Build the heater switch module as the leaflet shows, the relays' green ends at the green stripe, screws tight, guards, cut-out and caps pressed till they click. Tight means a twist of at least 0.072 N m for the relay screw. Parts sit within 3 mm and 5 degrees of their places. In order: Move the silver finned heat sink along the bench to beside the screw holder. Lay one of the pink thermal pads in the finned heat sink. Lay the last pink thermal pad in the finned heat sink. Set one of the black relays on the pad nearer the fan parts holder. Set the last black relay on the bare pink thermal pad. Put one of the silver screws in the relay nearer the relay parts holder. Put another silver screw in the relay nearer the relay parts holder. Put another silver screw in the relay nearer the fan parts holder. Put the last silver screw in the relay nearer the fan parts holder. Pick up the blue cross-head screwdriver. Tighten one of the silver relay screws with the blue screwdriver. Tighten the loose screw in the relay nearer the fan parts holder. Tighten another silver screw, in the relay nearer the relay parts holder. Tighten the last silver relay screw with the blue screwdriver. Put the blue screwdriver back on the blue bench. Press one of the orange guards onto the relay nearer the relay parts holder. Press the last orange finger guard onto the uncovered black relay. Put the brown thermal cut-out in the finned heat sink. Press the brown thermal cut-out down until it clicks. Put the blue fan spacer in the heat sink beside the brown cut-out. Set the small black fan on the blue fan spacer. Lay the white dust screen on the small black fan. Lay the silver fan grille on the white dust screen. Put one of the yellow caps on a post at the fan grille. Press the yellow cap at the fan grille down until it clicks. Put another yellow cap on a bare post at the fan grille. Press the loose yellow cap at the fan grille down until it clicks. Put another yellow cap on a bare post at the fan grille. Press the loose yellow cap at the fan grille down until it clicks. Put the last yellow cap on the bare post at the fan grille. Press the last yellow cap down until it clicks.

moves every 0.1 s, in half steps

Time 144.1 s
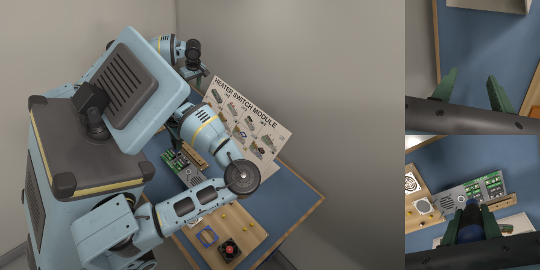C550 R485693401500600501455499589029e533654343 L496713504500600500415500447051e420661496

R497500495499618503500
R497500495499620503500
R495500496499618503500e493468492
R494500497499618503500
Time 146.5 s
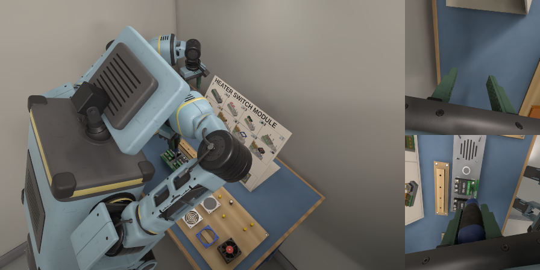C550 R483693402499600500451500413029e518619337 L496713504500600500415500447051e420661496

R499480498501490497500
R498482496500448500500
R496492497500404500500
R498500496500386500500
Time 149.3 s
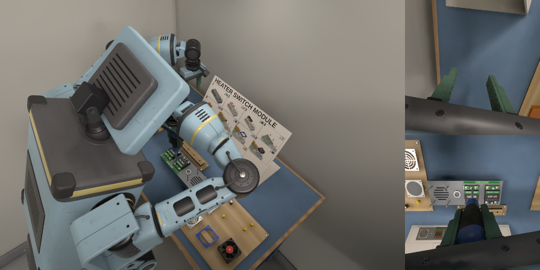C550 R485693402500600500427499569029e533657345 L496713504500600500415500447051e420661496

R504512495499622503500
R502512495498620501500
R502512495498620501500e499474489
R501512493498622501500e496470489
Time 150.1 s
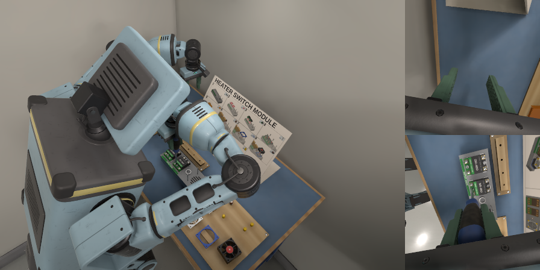C550 R484693401500600502576499565029e532645340 L496713504500600500415500447051e420662496

R495512496496620502500
R495512496496622502500
R495512498496622502500e487468498
R495512498496622505500e483464498
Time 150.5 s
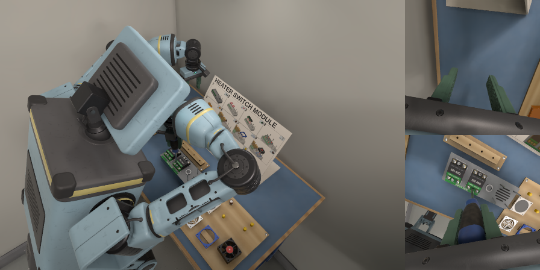C550 R483693401501600502595500470029e530638339 L496713504500600500415500447051e420661496

R496512500497620504500
R496512500497620504500
R496512502497622504500
R496514502497622504500e481466499
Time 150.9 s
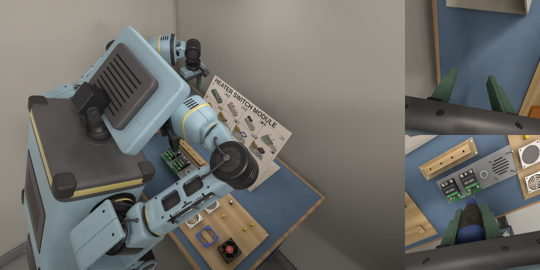C550 R483693401501600501536501407029e526629338 L496713504500600500415500447051e420662496

R499514503498620505500e475462500
R499514503498620505500
R502514504499614503500
R501514502499574503500
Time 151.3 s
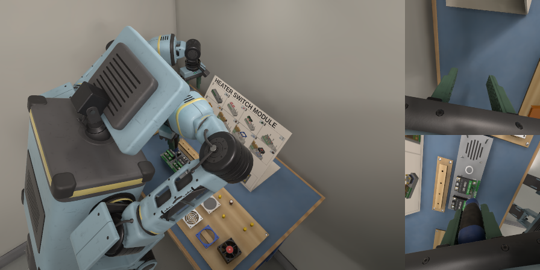C550 R483693402501600500457501410029e520621337 L496713504500600500415500447051e420661496

hold
hold
hold
R500498500
R499486498499494503500
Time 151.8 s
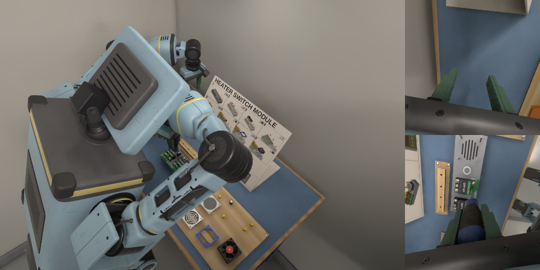C550 R483693402501600500453501412029e519620337 L496713504500600500415500447051e420662496

R499484498500452500500
R498492496500408500500
R498498496500388500500
R500500496500382500500
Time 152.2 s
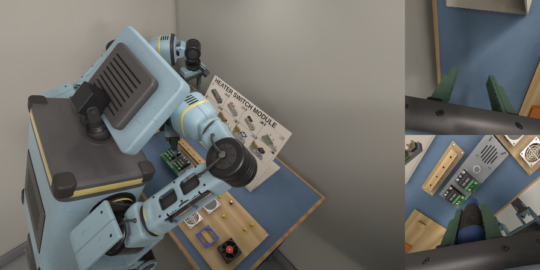C550 R483691402500600500519500402029e523626337 L496713504500600500415500447051e420661496

R500500496499380498500e521534505
R503500496501382497500
R503500496502382499500
R503500496500382500500
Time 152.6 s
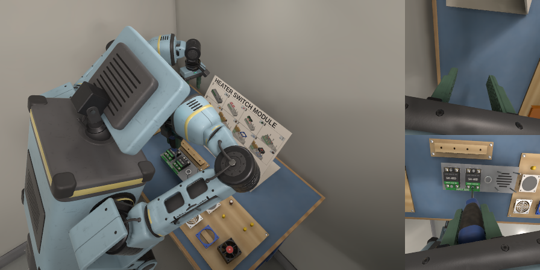C550 R483691401500600501583500444029e528634338 L496713504500600500415500447051e420661496

R504500498499380498500
R504500500499380498500
R503500501500382500500e511534508
R504500503500382500500
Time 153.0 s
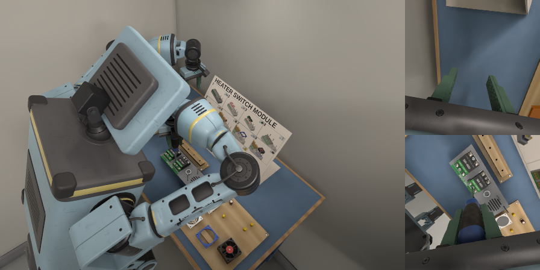C550 R484690400500600500592500540029e531642340 L496713504500600500415500447051e420661496

R505500502499382498500
R504500503501380497500e506530511
R502500504502382499500
R502500504500382500500
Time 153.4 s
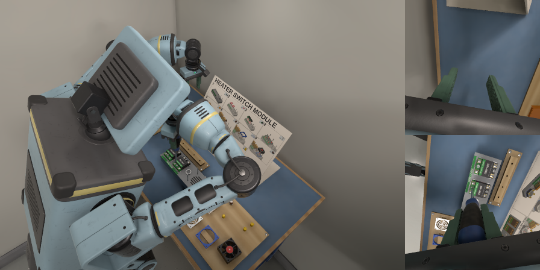C550 R485691401500600501526499596029e533649342 L496713504500600500415500447051e420661496

R500500504499380498500
R501500506499380498500e501524513
R500502504499382498500
R497504504500382500500
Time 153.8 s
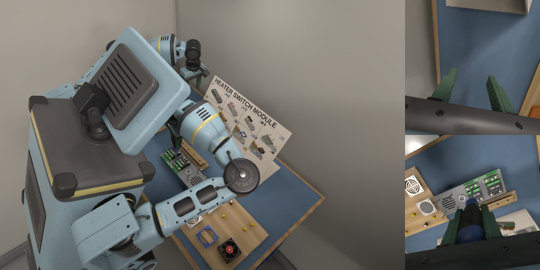C550 R485691402500600500441500581029e533656345 L496713504500600500415500447051e420662496

R496506505502382499500
R496510505501390497500e499520510
R496512502499430498500e501508502
R500516500500482500500e502498495
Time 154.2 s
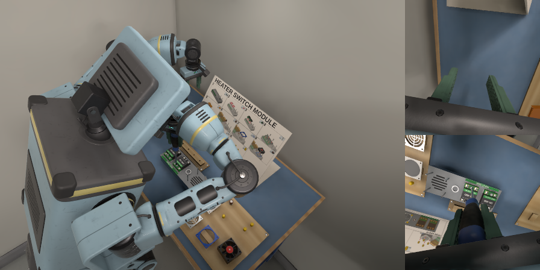C550 R484693403500600500405500530029e533660347 L496713504500600500415500447051e420661496

R503512496500546500500e505492488
R503510496500596500500e504482486
R503510496498616501500e501480490
R503510496499620503500e502482487
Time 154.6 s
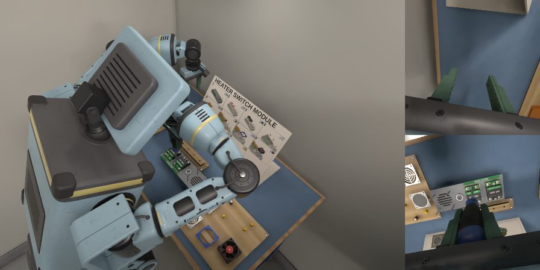C550 R485693402500600500444500583029e533656345 L496713504500600500415500447051e420661496

R503510496499622503500e500480488
R500510496501622502500e501478486
R500510496501622502500e501478486
R498510496501622502500e499478487
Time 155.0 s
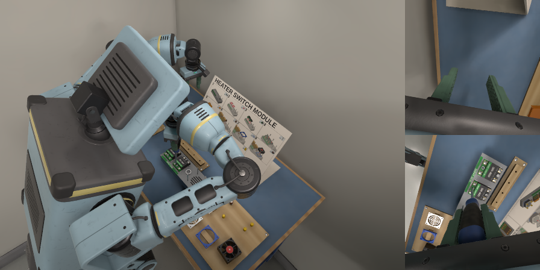C550 R485693401500600500519500598029e533651342 L496713504500600500415500447051e420661496

R499510498501620502500e496472489
R497510499500622500500
R497512499500620500500
R497512499500620500500
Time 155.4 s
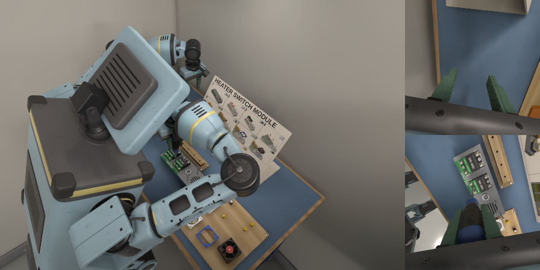C550 R484693400500600500588500547029e532644341 L496713504500600500415500447051e420661496

R497512499500622500500e491466491
R498512501500622500500e487464493
R498512501500624500500e485466497
R499512503498622501500e485466497
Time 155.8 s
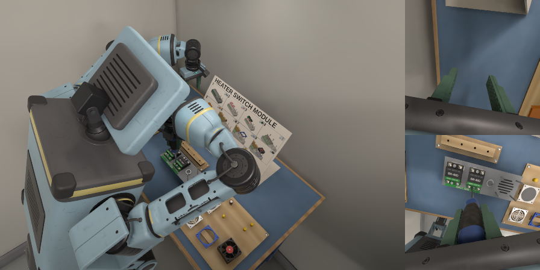C550 R483693401499600501587501450029e529637339 L496713504500600500415500447051e420662496

R499512503497622499500
R499512503497622499500
R501512502498620501500
R501512502498620501500e477462499
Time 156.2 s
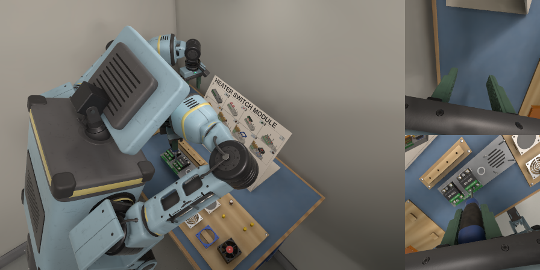C550 R483693402500600502515502401029e525629338 L496713504500600500415500447051e420661496

R501512502496620502500e474460498
R503512501496614502500e473464501
R502512499496572502500
R501512497496528500500
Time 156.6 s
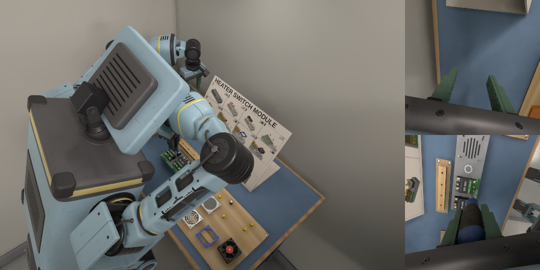C550 R483693403500600502453502412029e520621337 L496713504500600500415500447051e420661496

hold
hold
R502498495
R501484493496492502500
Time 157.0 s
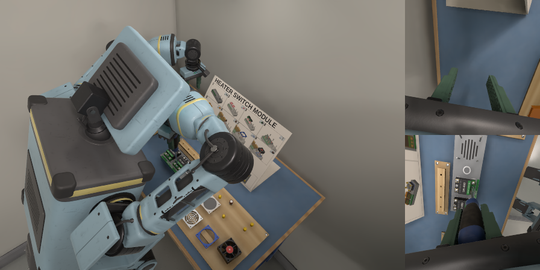C550 R483692402500600500453500412029e520621337 L496713504500600500415500447051e420661496

R500482496498452501500
R498492496500408500500
R500500496502386499500
R500500496502382499500
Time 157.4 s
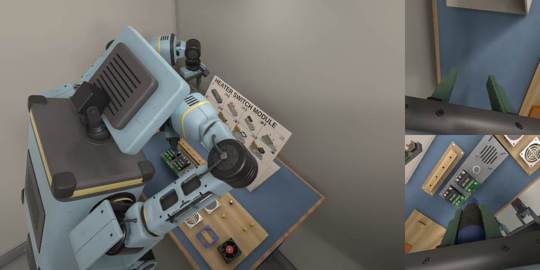C550 R483691401500600501519501402029e524627337 L496713504500600500415500447051e420661496

R500500496499382498500e519534506
R500500496499382498500
R503498496499380498500
R504500498500382500500
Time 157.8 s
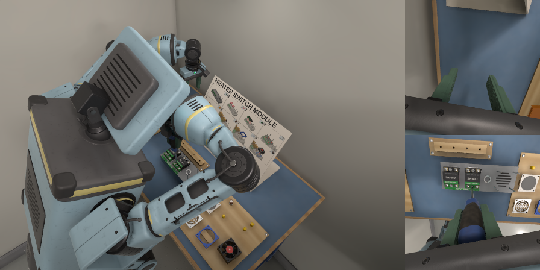C550 R483690400500600500589500454029e528635338 L496713504500600500415500447051e420661496

R504500498500382500500
R504500498500380500500e514534504
R504500500502380499500
R505500502502382499500
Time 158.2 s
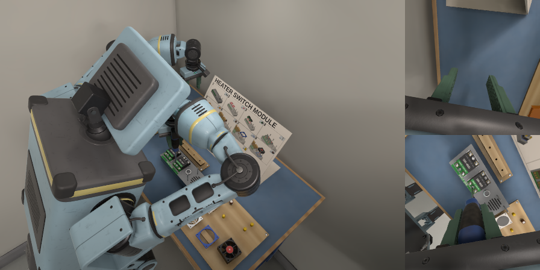C550 R484690400500600501591500540029e531643340 L496713504500600500415500447051e420662496

R504500503499382498500
R504500503499382498500e504526511
R502500504499382498500
R502500504502382499500
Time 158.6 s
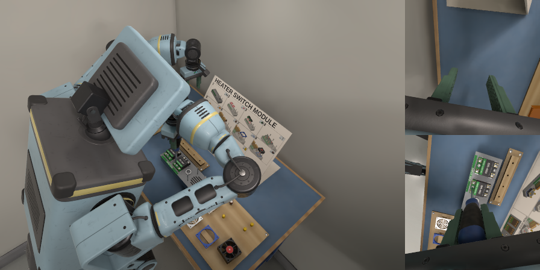C550 R485690401500600500537500593029e533650342 L496712504500600500415500447051e420661496

R500502504500382500500
R501500506499380498500
R498502505501382497500
R497504504502382499500e500524509
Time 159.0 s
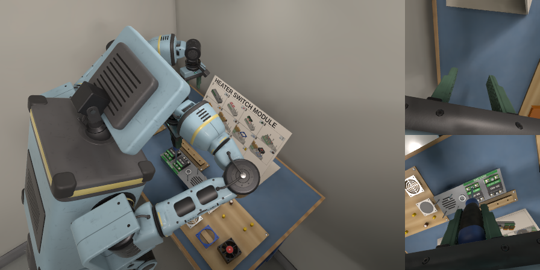C550 R485691402500600501441500581029e533657345 L496713504500600500415500447051e420661496

R497506504499382498500
R497508504499388498500
R496512502500432500500e498512505
R500516500500484500500e502496495
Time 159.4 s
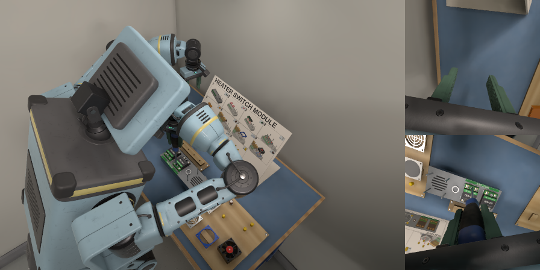C550 R484693402500600500405500530029e533661347 L496713504500600500415500447051e420661496

R502512499500546500500e503484489
R504510498500594500500
R503510496500614500500
R503510496501620502500
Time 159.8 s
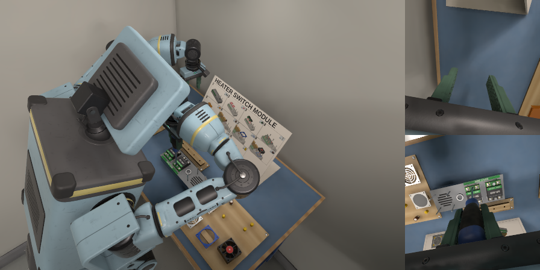C550 R485693402500600500444500583029e533657345 L496713504500600500415500447051e420661496

R502510495501622502500e503480485
R502510495499622503500e502474483
R500510496499620503500
R498510496498620501500
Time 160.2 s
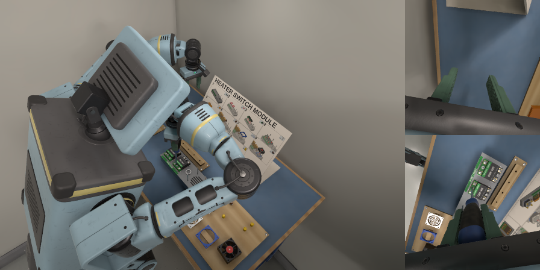C550 R485693401500600500530500595029e533651342 L496713504500600500415500447051e420661496

R496510497500620500500
R496510497501622502500e496472489
R496510497501622502500e495468487
R496510500501622502500e492470493
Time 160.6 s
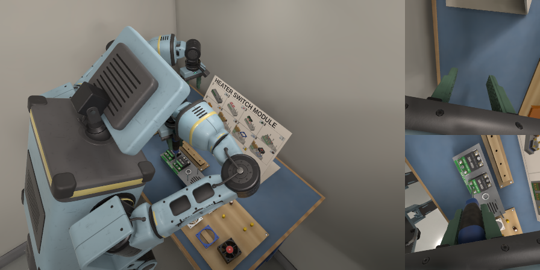C550 R484693400500600500589500546029e532645340 L496713504500600500415500447051e420662496

R496510500500620500500e492470493
R496510502500620500500e490468494
R496510502500622500500e488468495
R499510503500622500500e485466497
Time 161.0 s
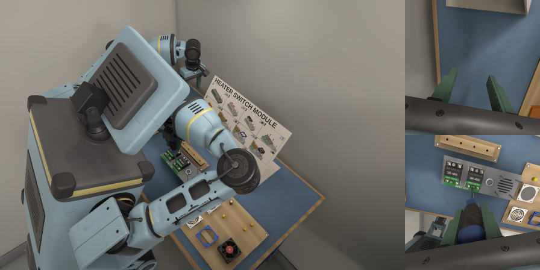C550 R483693400499600500592500460029e530638339 L496713504500600500415500447051e420661496

R500512504500622500500e484464495
R501512506500622500500e482464496
R500508504500620500500e480464497
R502508504500620500500e478464498
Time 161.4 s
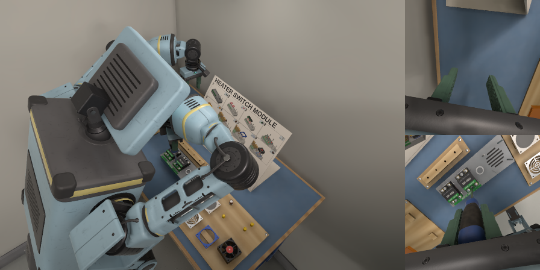C550 R482694401499600501515501401029e526630338 L496713504500600500415500447051e420662496

R503508505499620498500e476460497
R505508504497614499500e473462501
R504508500497570499500
R504508498499526498500
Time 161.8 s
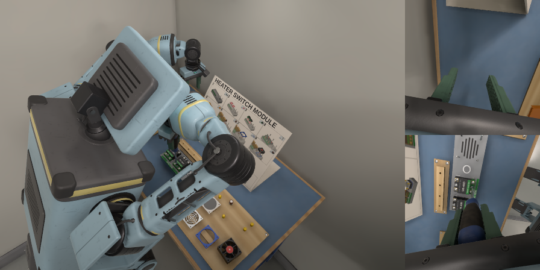C550 R483693402499600501453501412029e521623337 L496713504500600500415500447051e420662496

hold
hold
R500492500
R499480503496494497500
R496482500499452498500
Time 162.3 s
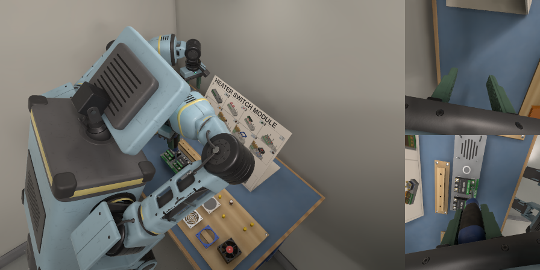C550 R483692402500600500454500411029e520622337 L497713504500600500415500447051e420662496

R494494497500406500500
R498498492500386500500
R501498493500382500500
R502500495500382500500
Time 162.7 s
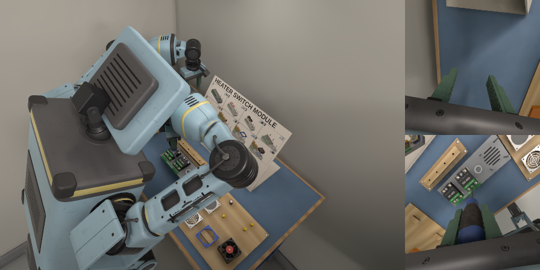C550 R482691401500600500519500402029e526630338 L496713504500600500415500447051e420661496

R502500495500380500500e520536503
R504500495502382499500
R506500494502382499500
R507500496499382498500
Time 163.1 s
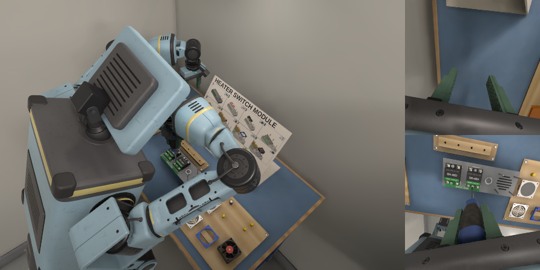C550 R483691400500600500593500464029e530638339 L496713504500600500415500447051e420661496

R508500498499382498500
R507500501500382500500e508530507
R505500502500382500500
R506500503502380499500
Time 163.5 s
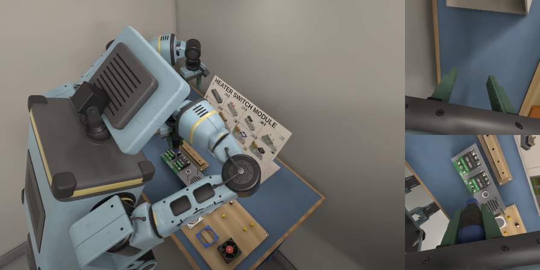C550 R484691400500600500592500540029e532646340 L496713504500600500415500447051e420661496

R506500506501382497500
R506500506499382498500
R504500507499380498500
R499500507500382500500e499522514
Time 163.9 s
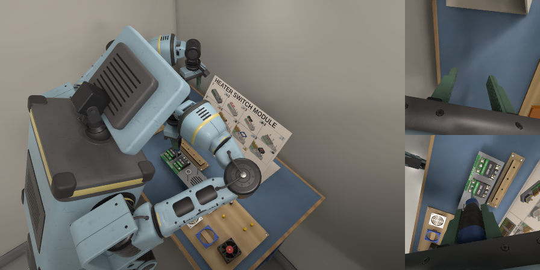C550 R486691401500600500526500597029e533653343 L496713504500600500415500447051e420661496

R499500507500382500500
R498502508502380499500
R497504506501380497500
R494506506501382497500
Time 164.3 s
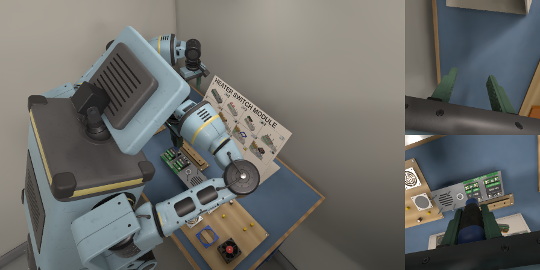C550 R485691403500600500432500573029e533659346 L496713504500600500415500447051e420661496

R494508506499392498500
R496514502499432498500e498508505
R500516500500484500500e502494495
R504510498501546502500e506488485
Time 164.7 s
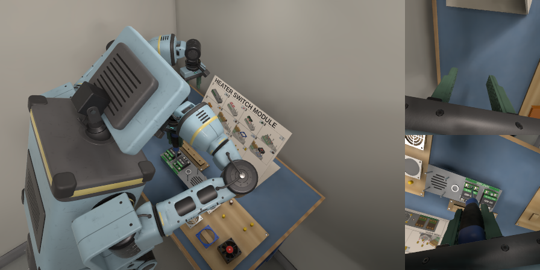C550 R485694403500600500405500531029e533661348 L496713504500600500415500447051e420661496

R505506497501594502500e504484486
R504506495501614502500
R503506494501618502500
R501506493501620502500e501476486
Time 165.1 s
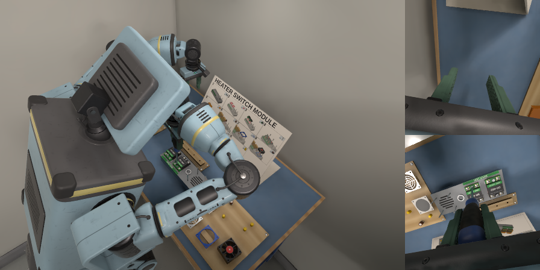C550 R486694402500600500454500589029e533657345 L496713504500600500415500447051e420662496

R501506493501622502500
R498506492499622503500
R496506493499620503500e500474488
R494506494499618503500e499470485
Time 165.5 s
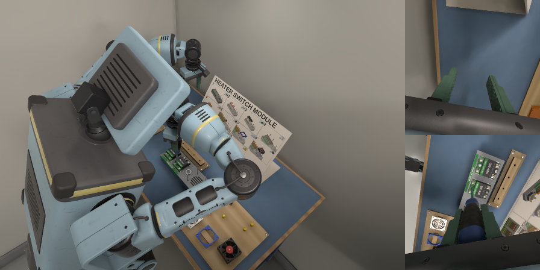C550 R486694401500600500541500591029e533651342 L496713504500600500415500447051e420661496

R493506495501620502500
R491506496501622502500
R492506498499622503500
R493506499500620504500e490468494
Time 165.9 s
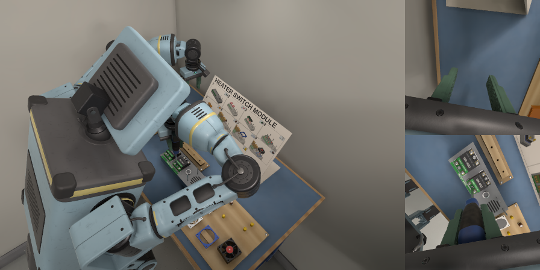C550 R484694400501600500593499536029e532645340 L496713504500600500415500447051e420662496

R491506500499620503500
R492506502501618502500
R493506504501620502500
R494506506499620503500e485464497
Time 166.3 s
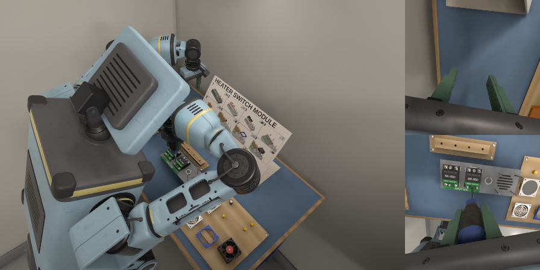C550 R483694400501600500586500450029e529637339 L496713504500600500415500447051e420661496

R495506507499620503500e482460496
R498506508501620502500e480462497
R498508508501620502500
R499506507501620502500
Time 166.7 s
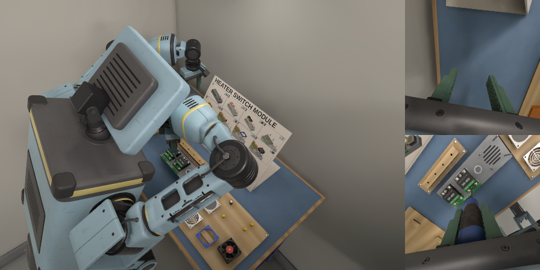C550 R482694401500600500515500401029e525629339 L496713504500600500415500447051e420661496

R502506508501612502500
R503506505501572502500
hold
R500506500500504500500
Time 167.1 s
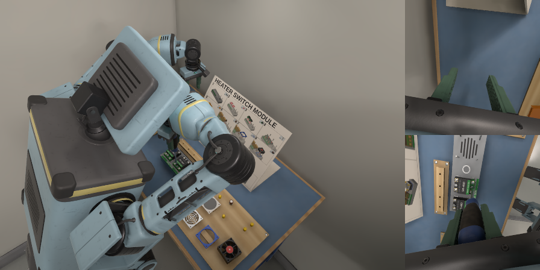C550 R482694403500600500452500412029e522624339 L496713504500600500415500447051e420661496

hold
R500504500
R500492500
R500480500500492500500
R499482498500452500500
